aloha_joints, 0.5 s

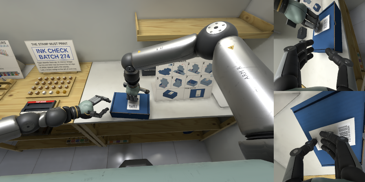R joints 101 5 -118 90 -64 2 16, 545 -8 96, 14 -4 -99, -92 37 -15, 8, tips 0 -15 145, 23 10 145, 0 11 145, -23 11 145. L joints 63 81 -101 131 -3 -6 91, 457 154 148, 51 -70 -50, -65 7 -76, 32, tips 0 26 145, 23 -24 146, 0 -24 146, -23 -25 146. Torso joints 760. Base. Head -3 52. Camera 130 -1 680, 62 -4 -79, -5 -100 0
[1.098, 1.407, -1.762, 2.295, -0.060, -0.102, 1.582, 0.25, 0.000, 0.026, 0.145, 0.023, -0.024, 0.146, 0.000, -0.024, 0.146, -0.023, -0.025, 0.146, 1.754, 0.094, -2.060, 1.567, -1.124, 0.033, 0.276, 0.07, 0.000, -0.015, 0.145, 0.023, 0.010, 0.145, 0.000, 0.011, 0.145, -0.023, 0.011, 0.145, 0.760, 0.000, 0.000, 0.000, -0.054, 0.900]

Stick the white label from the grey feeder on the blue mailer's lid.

[1.135, 1.577, -1.708, 2.250, -0.147, 0.115, 1.600, 0.26, 0.000, 0.026, 0.145, 0.023, -0.025, 0.146, 0.000, -0.024, 0.147, -0.023, -0.024, 0.146, 1.791, 0.086, -2.096, 1.780, -1.085, -0.105, 0.252, 0.13, 0.000, -0.015, 0.144, 0.023, 0.020, 0.149, 0.000, 0.019, 0.149, -0.023, 0.021, 0.149, 0.758, 0.000, 0.000, 0.000, -0.056, 0.901]
